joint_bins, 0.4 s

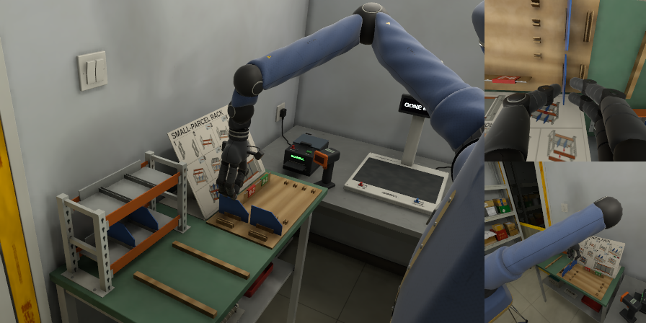R joints 119 39 -125 111 -65 15 69, 727 -223 98, 1 5 -100, -1 100 5, 13, tips 0 -19 176, 15 17 178, -15 17 178. Torso joints 609. Base. Camera 150 787 769, 43 -79 -44, -86 -51 6

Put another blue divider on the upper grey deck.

127 128 128 128 129 127 128 23 128 128 128 128 128 128 128 128 128 127 128 128 128
